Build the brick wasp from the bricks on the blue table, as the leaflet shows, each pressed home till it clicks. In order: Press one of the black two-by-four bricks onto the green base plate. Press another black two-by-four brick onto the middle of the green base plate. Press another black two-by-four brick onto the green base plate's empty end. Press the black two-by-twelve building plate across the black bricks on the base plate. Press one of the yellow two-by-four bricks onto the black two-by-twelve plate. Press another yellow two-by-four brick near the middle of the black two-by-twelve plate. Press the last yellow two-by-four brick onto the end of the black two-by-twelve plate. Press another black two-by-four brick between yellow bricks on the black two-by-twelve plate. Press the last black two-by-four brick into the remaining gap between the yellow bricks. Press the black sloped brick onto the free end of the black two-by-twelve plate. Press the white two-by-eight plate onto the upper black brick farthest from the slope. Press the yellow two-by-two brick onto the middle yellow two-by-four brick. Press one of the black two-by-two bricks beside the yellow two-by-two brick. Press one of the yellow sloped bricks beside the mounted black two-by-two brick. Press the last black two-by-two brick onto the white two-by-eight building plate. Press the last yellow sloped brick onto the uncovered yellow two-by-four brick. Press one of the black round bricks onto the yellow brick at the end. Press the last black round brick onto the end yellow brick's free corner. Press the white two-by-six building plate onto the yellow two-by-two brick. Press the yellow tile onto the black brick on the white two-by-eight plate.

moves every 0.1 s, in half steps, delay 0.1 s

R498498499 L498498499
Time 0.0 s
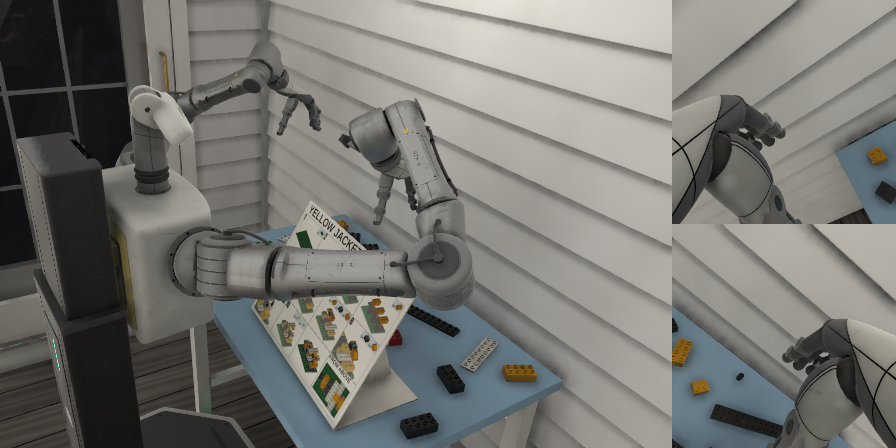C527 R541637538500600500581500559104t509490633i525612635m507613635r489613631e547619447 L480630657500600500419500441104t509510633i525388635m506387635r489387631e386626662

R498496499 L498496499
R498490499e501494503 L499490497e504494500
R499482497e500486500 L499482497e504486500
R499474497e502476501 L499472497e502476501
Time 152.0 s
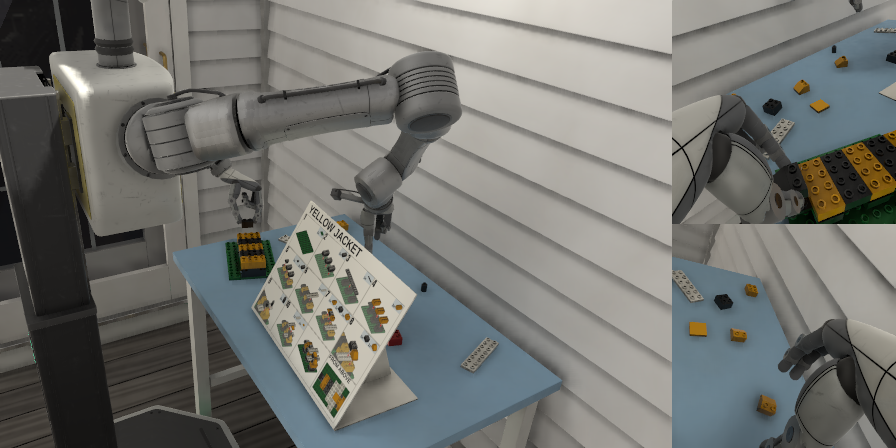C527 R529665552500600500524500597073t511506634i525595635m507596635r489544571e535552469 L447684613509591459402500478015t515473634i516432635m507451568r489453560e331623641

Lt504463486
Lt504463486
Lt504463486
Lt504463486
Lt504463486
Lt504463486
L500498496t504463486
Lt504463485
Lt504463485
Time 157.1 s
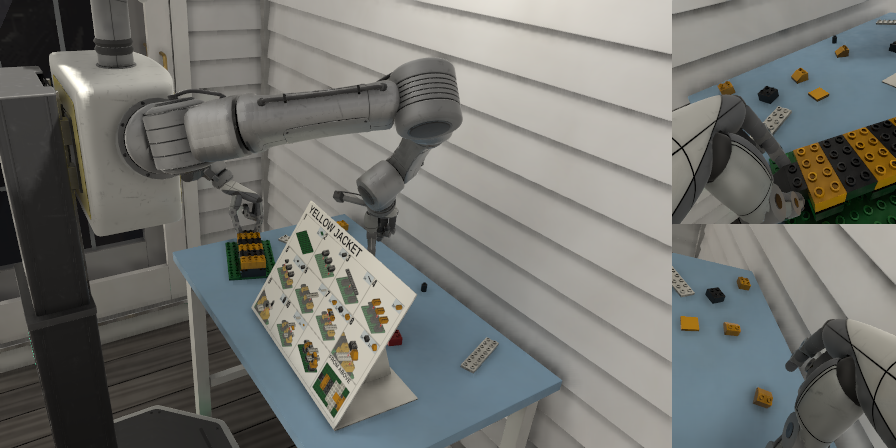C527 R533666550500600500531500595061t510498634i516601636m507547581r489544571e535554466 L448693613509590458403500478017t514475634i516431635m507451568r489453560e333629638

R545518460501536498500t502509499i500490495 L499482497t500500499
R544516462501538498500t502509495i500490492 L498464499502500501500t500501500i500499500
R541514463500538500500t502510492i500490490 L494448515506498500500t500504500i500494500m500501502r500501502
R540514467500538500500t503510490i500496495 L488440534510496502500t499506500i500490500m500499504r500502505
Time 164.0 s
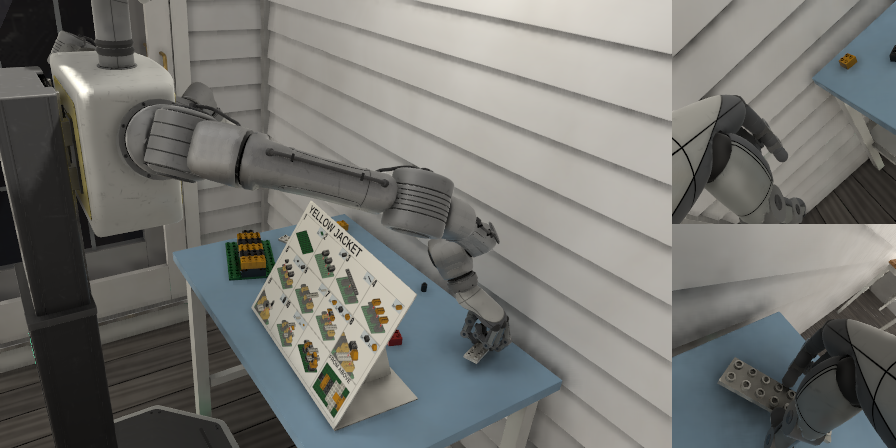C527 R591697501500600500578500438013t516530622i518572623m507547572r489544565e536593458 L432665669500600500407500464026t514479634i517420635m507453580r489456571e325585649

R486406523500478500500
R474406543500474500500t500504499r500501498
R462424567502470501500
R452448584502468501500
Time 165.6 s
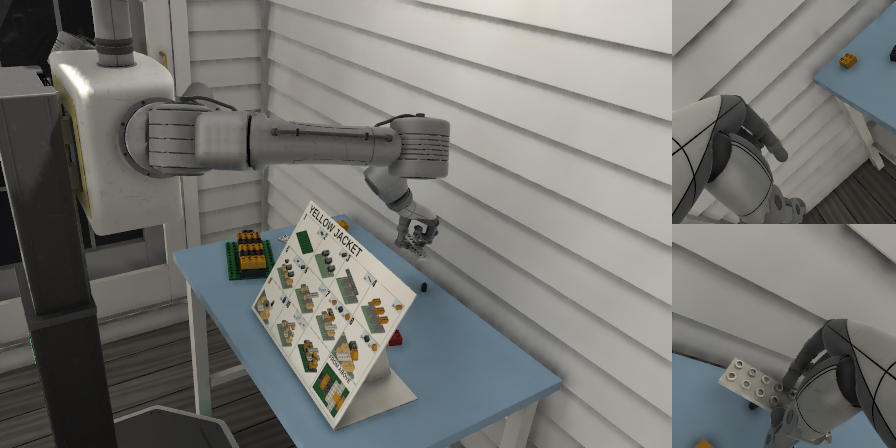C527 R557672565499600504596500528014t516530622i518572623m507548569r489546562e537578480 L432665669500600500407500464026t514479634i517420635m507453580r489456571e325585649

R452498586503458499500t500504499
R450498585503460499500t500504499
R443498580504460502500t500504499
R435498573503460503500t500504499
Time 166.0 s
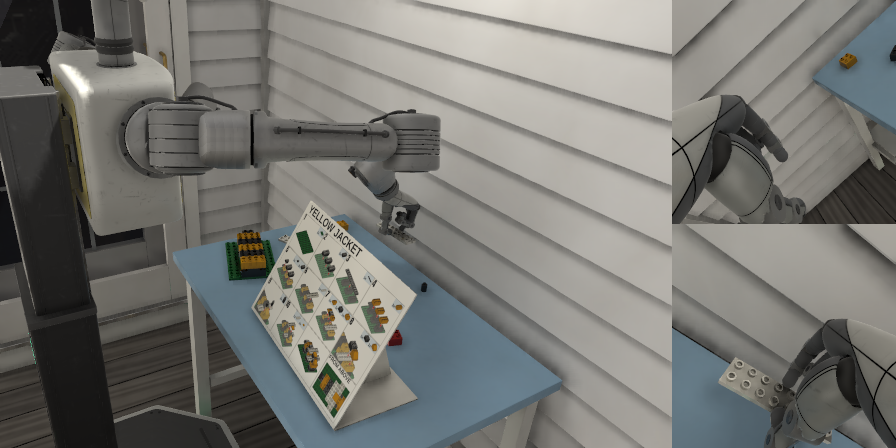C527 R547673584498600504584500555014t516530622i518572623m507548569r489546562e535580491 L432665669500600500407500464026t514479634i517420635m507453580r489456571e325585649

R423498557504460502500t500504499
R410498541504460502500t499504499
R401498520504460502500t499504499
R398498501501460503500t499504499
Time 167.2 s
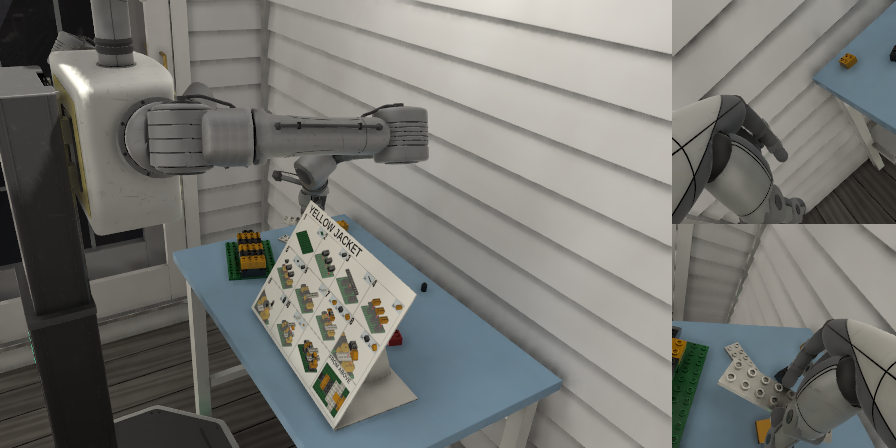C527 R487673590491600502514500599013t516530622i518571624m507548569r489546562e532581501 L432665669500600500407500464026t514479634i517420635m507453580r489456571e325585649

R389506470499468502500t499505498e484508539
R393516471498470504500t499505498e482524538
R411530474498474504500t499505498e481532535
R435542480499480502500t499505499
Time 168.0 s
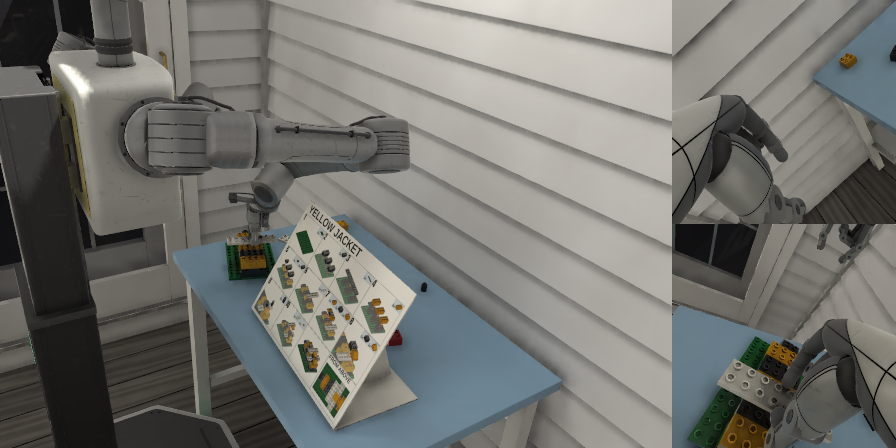C527 R454683581489599497479501598013t516531622i518571624m507548569r489546562e526591512 L432665669500600500407500464026t514479634i517420635m507453580r489456571e325585649

Rt499505499
R499500497t499505498
Rt499505498
Rt499505498
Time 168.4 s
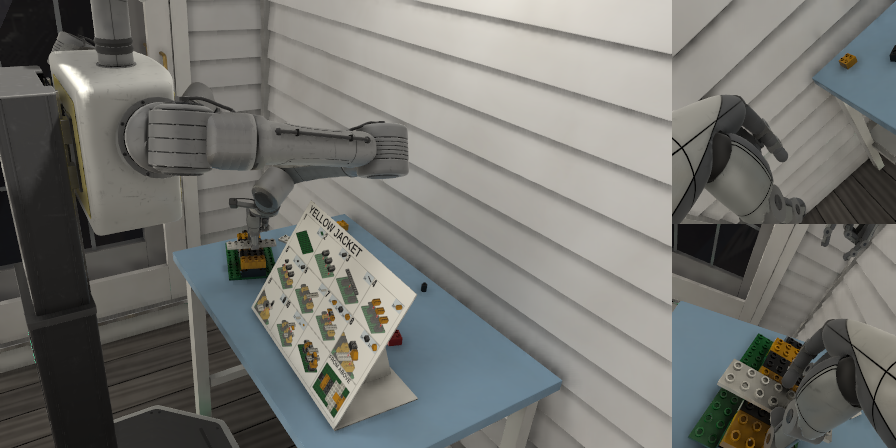C527 R454686581489599498479500598013t516531622i518571624m507548569r489546562e526593512 L432665669500600500407500464026t514479634i517420635m507453580r489456571e325585649

Rt499505499
R502504496503502499500t499505499
R502510494504504500500t499505499
R502516494504504500500t499505499
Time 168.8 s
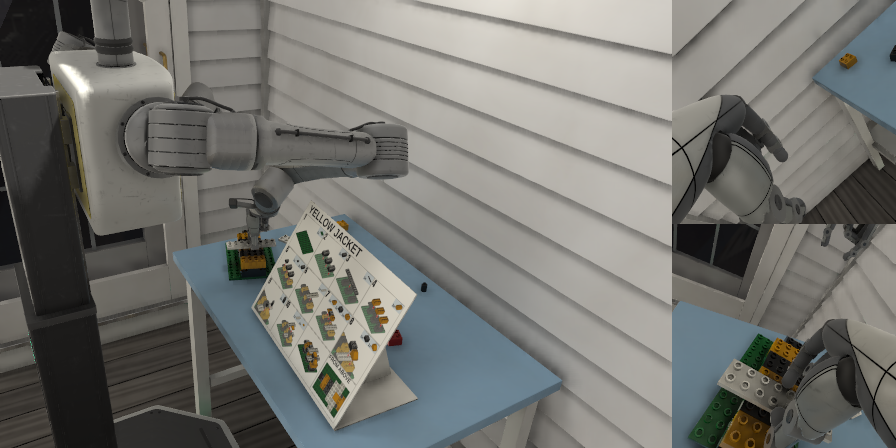C527 R454686581489599498479500598013t516531622i518571624m507548569r489546562e526593512 L432665669500600500407500464026t514479634i517420635m507453580r489456571e325585649

R502520496t499505498
R499516497t499505498
R498510499t499505498
R497504497t499505499
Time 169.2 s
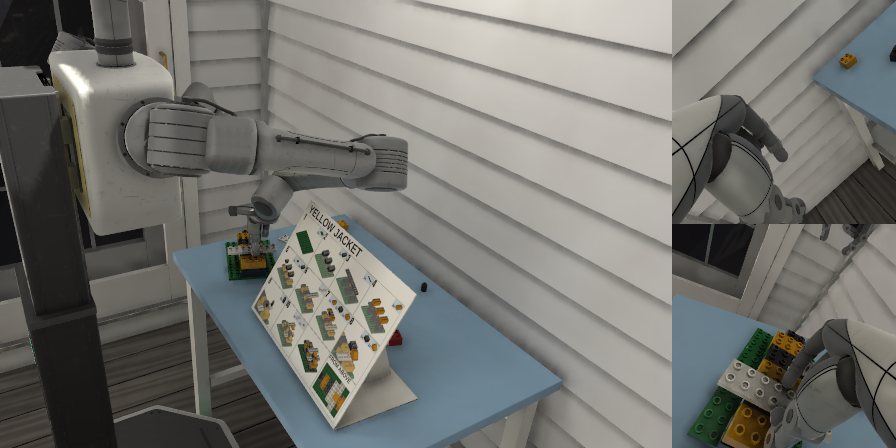C527 R455690581489599500481498598013t516531622i518571624m507548569r489546562e526598510 L432665669500600500407500464026t514479634i517420635m507453580r489456571e325585649

Rt499505499
Rt499505499
R502500496t499505499
R502502496t499505499
R501506498t499505499
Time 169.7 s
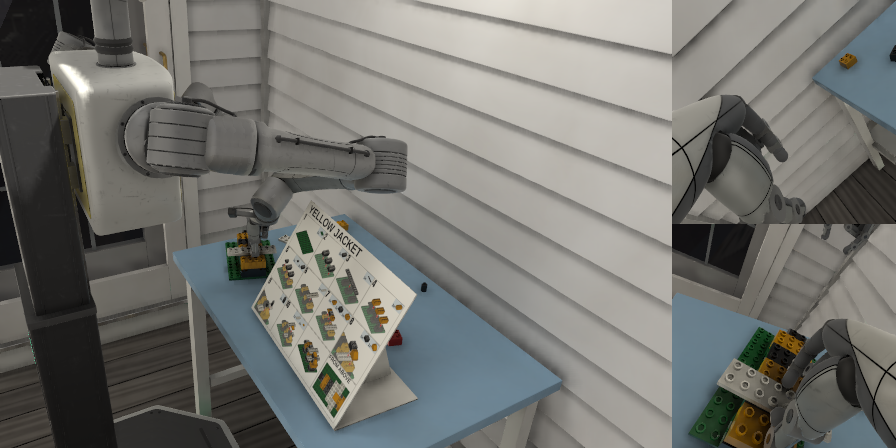C527 R455690581489599500481498598013t516531622i518571624m507548569r489546562e526599509 L432665669500600500407500464026t514479634i517420635m507453580r489456571e325585649

R499510497t499505498
R499514497t499505498
R499514497t499505499
Rt499505499
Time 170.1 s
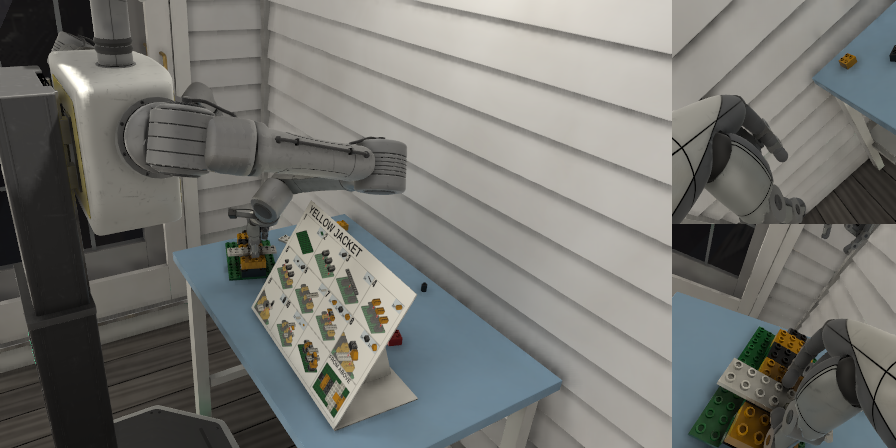C527 R455691581489599501481497598014t516530621i518571623m507548569r489546562e526600509 L432665669500600500407500464026t514479634i517420635m507453580r489456571e325585649

R500508496t499506500
R500506496t499506500
R500504496t499506499
Rt499506499
Rt499506499
Rt499506499
Rt499505499i500496499
R500502496t499502500i500498500
R500498496t500499500i501500500
R501490498i500501500
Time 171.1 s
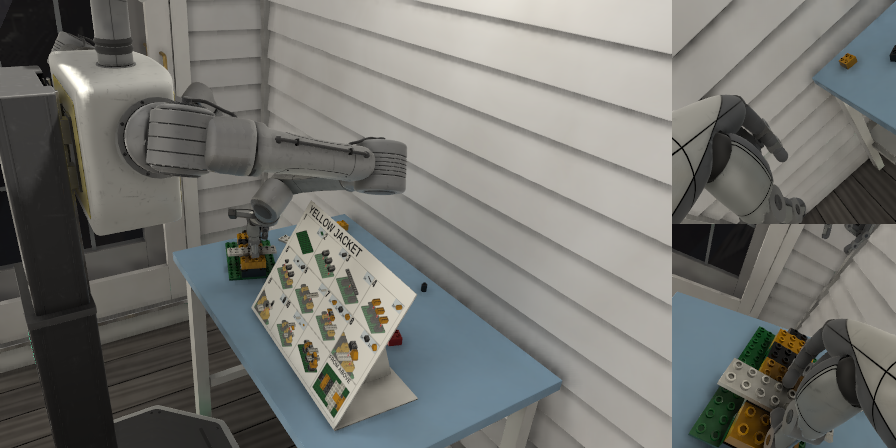C527 R455691581489599500481498598014t516530622i518571623m507548569r489546562e526600509 L432665669500600500407500464026t514479634i517420635m507453580r489456571e325585649

R499478497t500498500
R499476497t499497500i499502500m500500501r500500501
Rt499495500i499505500m500499505r500498505
Rm500499508r500499506
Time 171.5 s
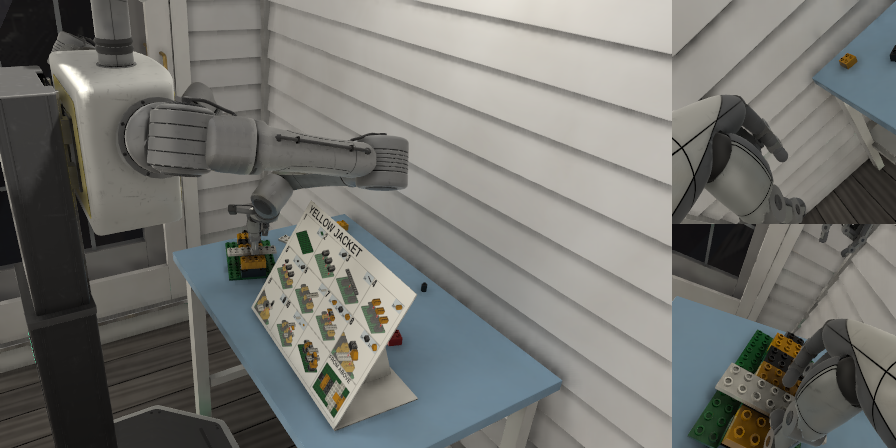C527 R455688581489599500481498598016t516528622i518573623m507548569r489546562e526597509 L432665669500600500407500464026t514479634i517420635m507453580r489456571e325585649

Rm500499508r500499506
Rt500501500i500500501m500500506r500499505
Rt501505500i501496501r500499504
R501498498498500499500
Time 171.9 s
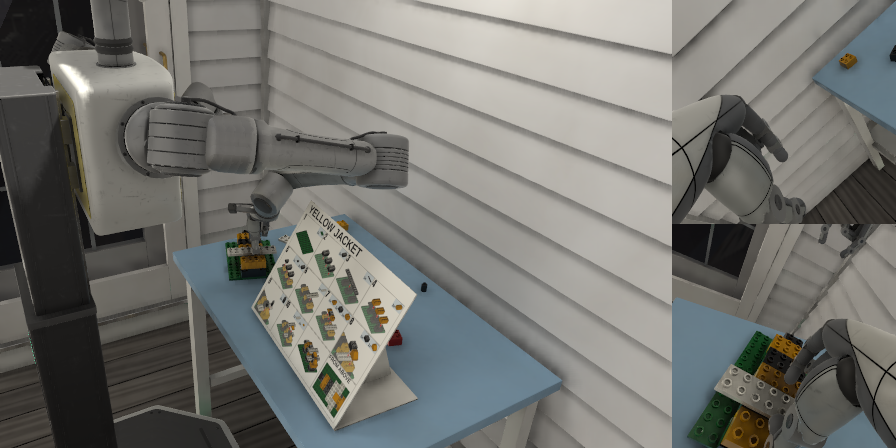C527 R455688581489599500481498598021t515525622i517577623m507547579r489544569e526597510 L432665669500600500407500464026t514479634i517420635m507453580r489456571e325585649

R501500498t501505500i501495500
R501500498498500499500t501505500i500495500
R501500498t501505500i500495500
R501498498498500499500t501505500i500495500
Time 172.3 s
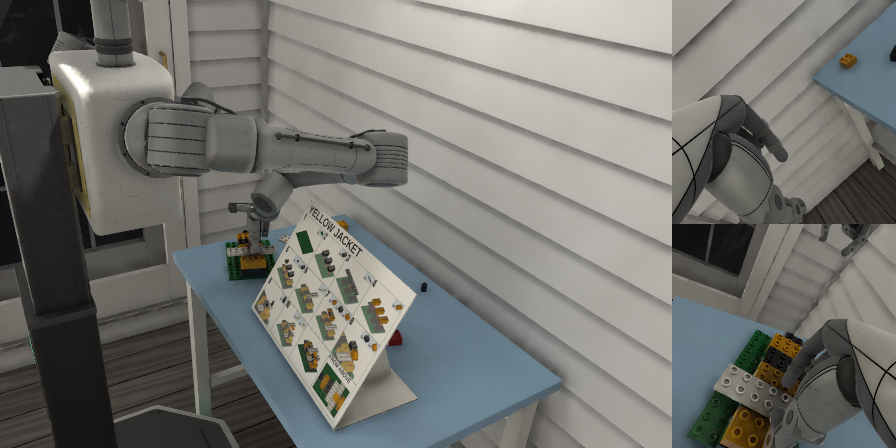C527 R455688581490599499481499598012t516531622i518571624m507547580r489543572e526596510 L432665669500600500407500464026t514479634i517420635m507453580r489456571e325585649

R501500498t501505500i501495500
R501502498t501505500i501495500
Rt501505500i501495500
R499502497t501505500i500495500
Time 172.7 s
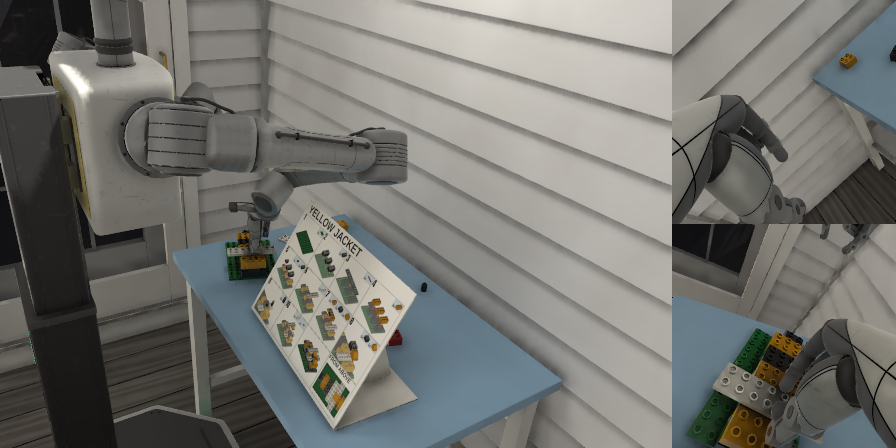C527 R455688581490599498481500598003t517537622i519565624m507547580r489543572e526595511 L432665669500600500407500464026t514479634i517420635m507453580r489456571e325585649

R499504497t501505500i500495500
R499504497t501505500i501495500
R499506497t500502500i500497499
R499508497t500507497i501492496m500500499r500500498
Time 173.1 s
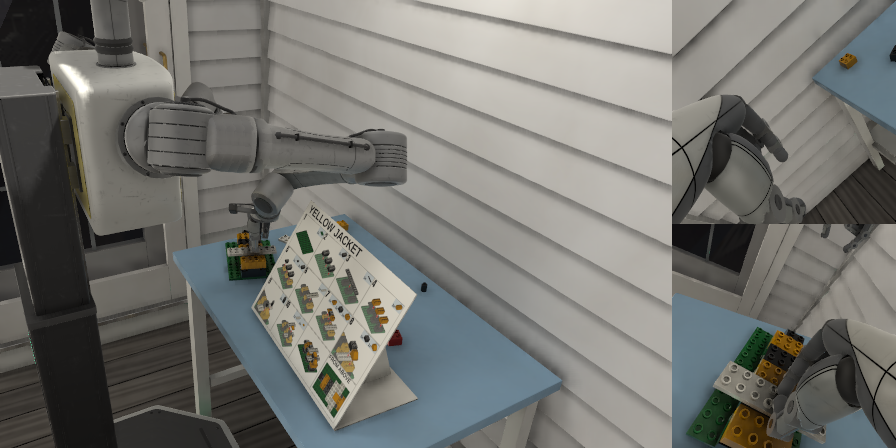C527 R455689581490599498481500598000t518543622i519559624m507547580r489543572e526596511 L432665669500600500407500464026t514479634i517420635m507453580r489456571e325585649

R499522497t502516493i503485491m500500496r500500497
R501536498t503524488i505478485r500500497
R500538496t503524489i505479486m500500497r500500497
Rt502523490m500500497r500500497
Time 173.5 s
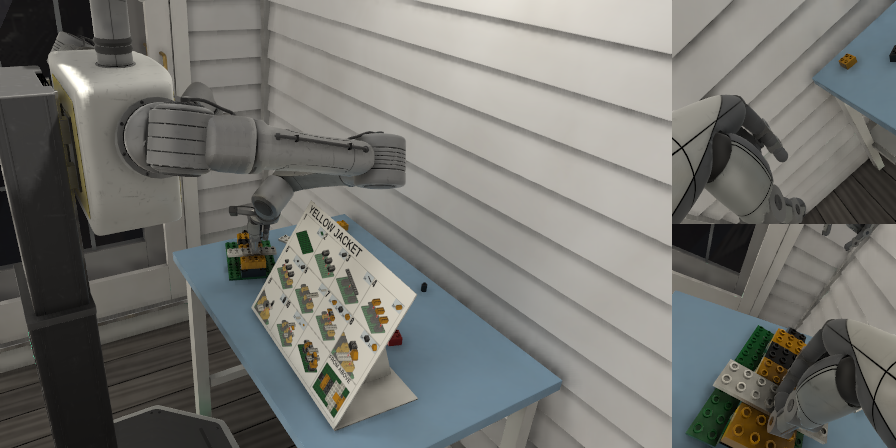C527 R455691581490599499481499598000t519545620i520555621m507547577r489543569e525598511 L432665668500600500407500464026t514479634i517420635m507453580r489456571e325585649

R500520496t502523491m500500497r500500497
R500504496t502523491i504480488m500500497r500500497
R500500496t502523491m500500497r500501497
R500500496t502523490m500500497r500501497
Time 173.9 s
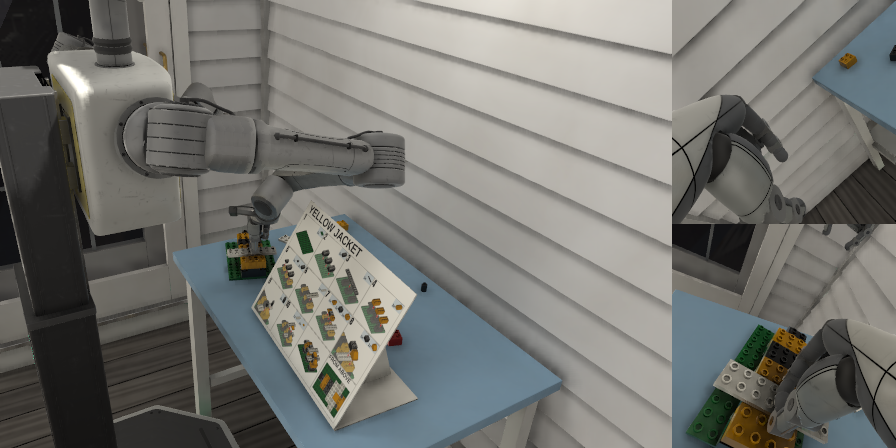C527 R455691581490599498481500598000t519546620i520555621m507548573r489543565e525597512 L432665669500600500407500464026t514479634i517420635m507453580r489456571e325585649

Rt502523489i504479486m500500497r500501497
Rt502523489m500500497r500501498
Rt502523488 Li500499500
R499494497t501516492i503485490m499500500r500500501 L511502494499500497500t499504500i499496500
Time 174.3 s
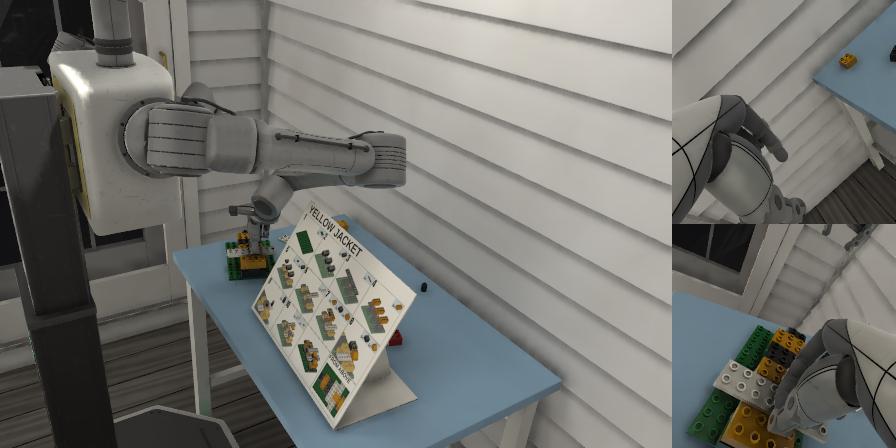C527 R455690581490599498481500598000t519546621i520555622m507548570r489545561e526597511 L432665669500600500407500464026t514479634i517420635m507453580r489456571e325585649

R499484497t499498499i500502498m499499506r500499505 L531506489497500497500t499505500i499495500
R499478497t496480501i497520501m500499507r500497507 L552510484494498498500i500496500
R501480498t496476501i497522501r500498507 L569514481491498496500
R501482498i497519502r500500506 L583518476487498495500
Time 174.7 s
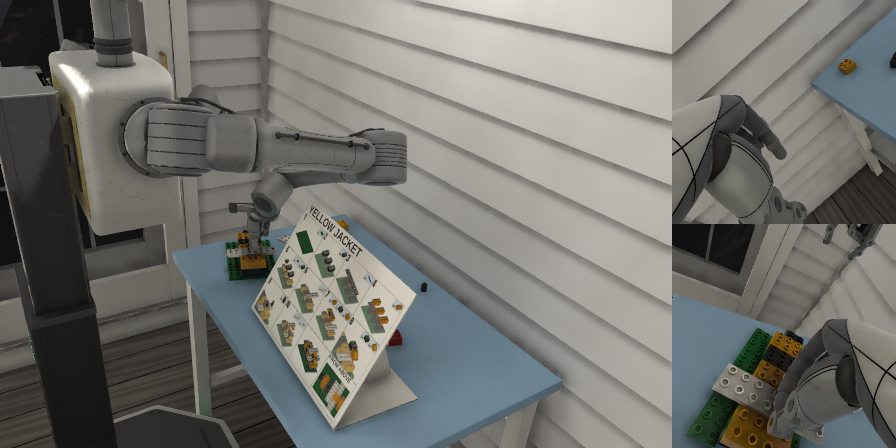C527 R455688581490599498481500598000t518541621i520561622m507546574r489543566e526595511 L437666667501600498407500463033t513483634i516415635m507453580r489456571e329591650

R499478497m500501505 L593522473485498494500
R501458498500502500500 L598522471483496493500
R507432499501504498500i500501500 L600522472482496491500
R526414506501508498500 L599522474482496491500
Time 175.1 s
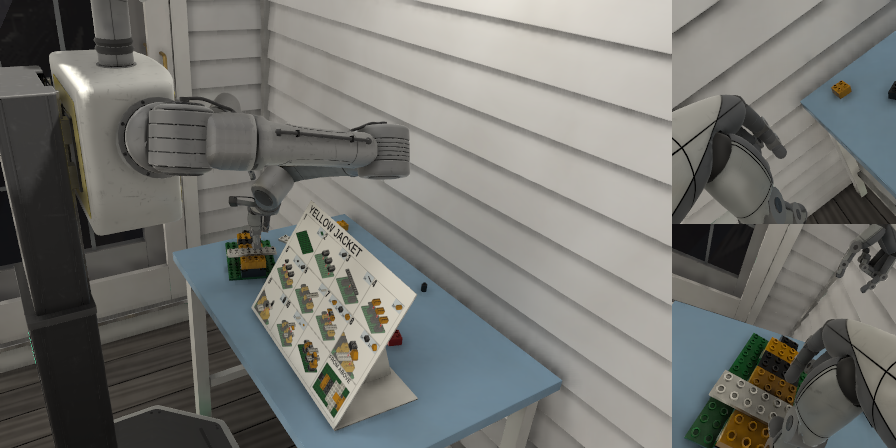C527 R456683581490599498482500598025t515522622i517580624m507547579r489543572e527591511 L456671662505599487408499461034t513484634i516415635m507453580r489456571e342608653

R545412512499510497500 L598522473482496491500
R568426519499512497500 L598522473480496490500
R587448525501512498500 L599524474480496490500
R600470530501512498500 L599524474482496491500
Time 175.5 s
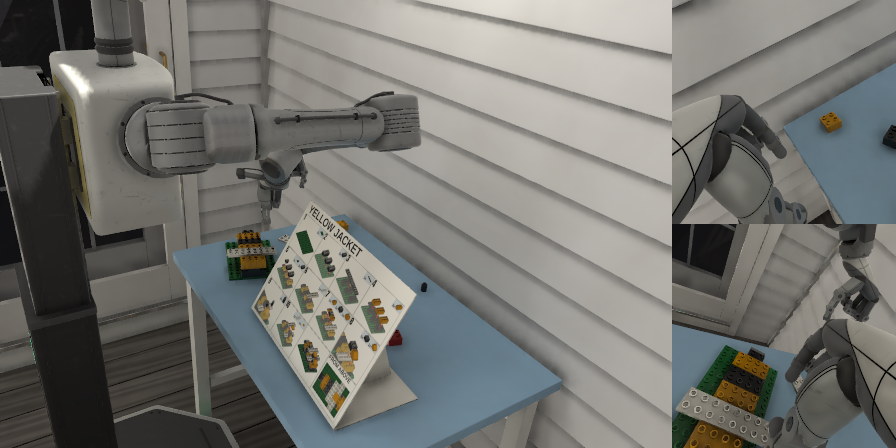C527 R464666584492600499488500599026t515522622i517580624m507547580r489543572e529575508 L477676656511596474409500459034t513484634i516415635m507453580r489456571e360622653

R606486533502512496500 L598524473482496491500
R606496526500514496500 L593524473484496491500
R608498516500514496500 L590522476487496490500
R607494498502516496500 L580520479490496492500
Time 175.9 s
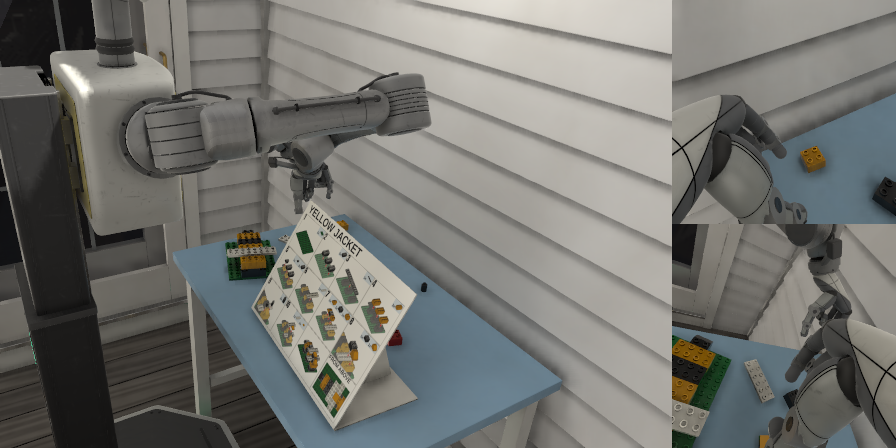C527 R486662591494600500497500600026t515522622i517580624m507547580r489543572e531567504 L498681651517591461409499458034t513484634i516415635m507453580r489456571e378632649

R605492476502516496500 L569520481492496494500
R594492450500514496500e516484440 L547520485495496496500
R583490430500514496500e515482431 L527524492
R568490413500514496500e515478415 L510520496
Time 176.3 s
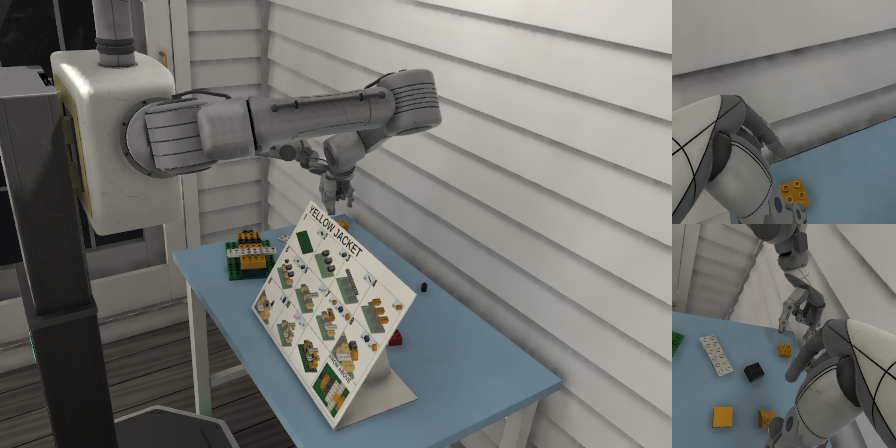C527 R508661587496600500508500600026t515522622i517580624m507547580r489543572e534563494 L513686647521587455410499456034t513484634i516414635m507453580r489456571e391637645

R555488404499512497500 L503508497501500498500
R549492401499512497500 L499502497
R546496404499512497500
R541504415499510497500
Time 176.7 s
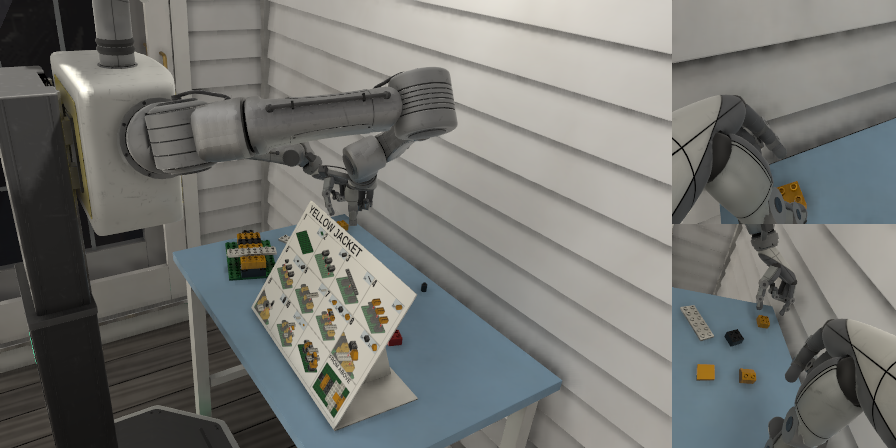C527 R521659569499600501517500599026t515522622i517580624m507547580r489543572e536559476 L515689646522587455410500456034t513484634i516415635m507453580r489456571e393638643

R534512428499506497500
R524522447498504499500
R514530465498504499500
R507524483
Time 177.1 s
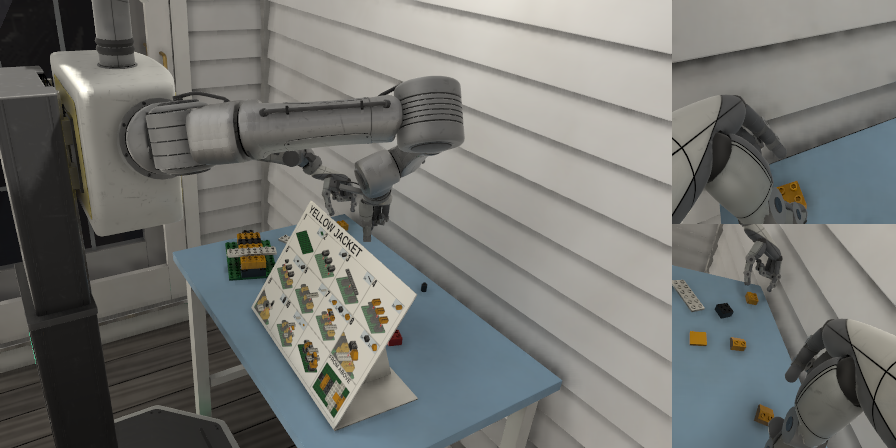C527 R528662554500600500522500597026t515522622i517580624m507547580r489543572e536559461 L515689646522587456410500456034t513484634i516415635m507453580r489456571e393638643

hold
R498500499
hold
hold
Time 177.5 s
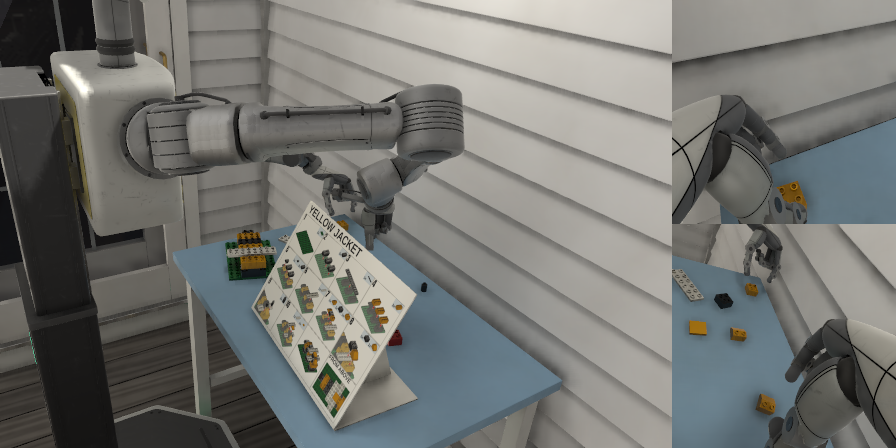C527 R530665552500600500523500597026t515522622i517580624m507547580r489543572e536561460 L515689646522587456410500456034t513484634i516415635m507453580r489456571e393638643

hold
hold
R496500500
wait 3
L498514499t501496500i500502500
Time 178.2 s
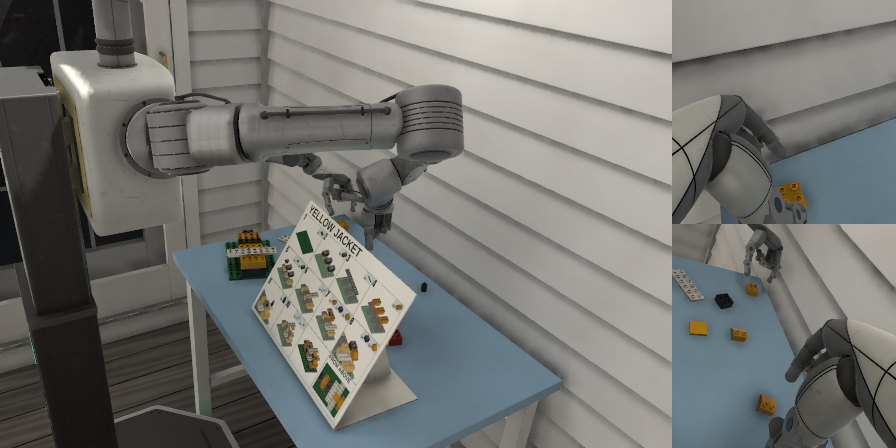C527 R529665552500600500523500597026t515522622i517580624m507547580r489543572e536562460 L515689646522587456410500456034t513484634i516415635m507453580r489456571e393638643

L498532499t501493500i500505500
L499542497500498500500
L499542497t501496500i500505500
L498534499t501496500i500505500
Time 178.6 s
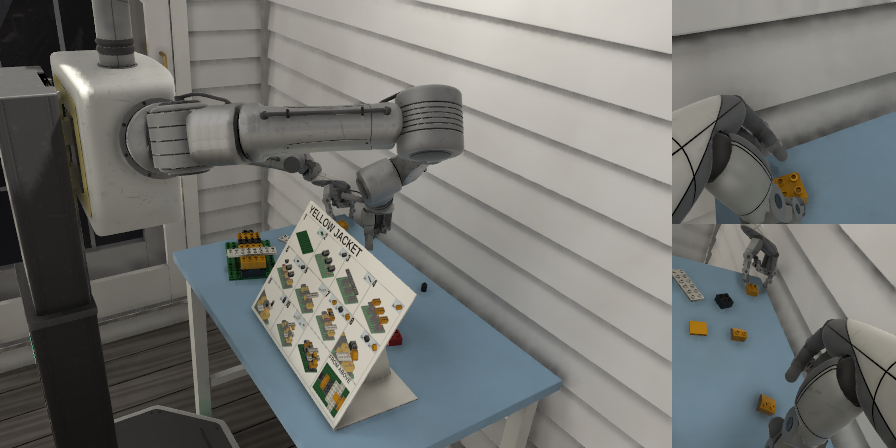C527 R529665552500600500523500597026t515522622i517580624m507547580r489543572e536562460 L515696646522587456411500455026t514478634i516419635m507453580r489456571e394640642

L498524499t501496500i500505500
L498512499t501496500i500505500
Lt501495500i500505500
Lt501495500i500505500
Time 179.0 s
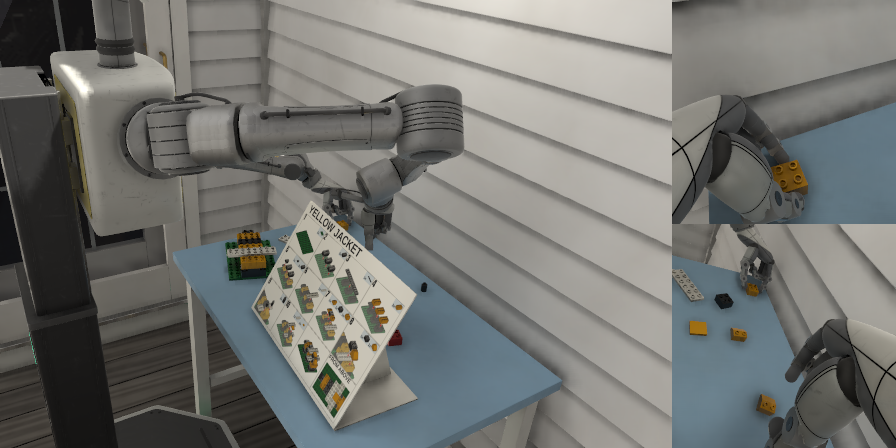C527 R529665552500600500523500597026t515522622i517580624m507547580r489543572e536562460 L515700647523587456411500455018t515473634i517425636m507453580r489456571e395642640

Lt501495500i500505500
Lt500493498i500508498
L499494497t502479493i503521493m500500497r500500497
L499476497t503466486i505533486
L493458495t504463484i506535484m500500496r500500497
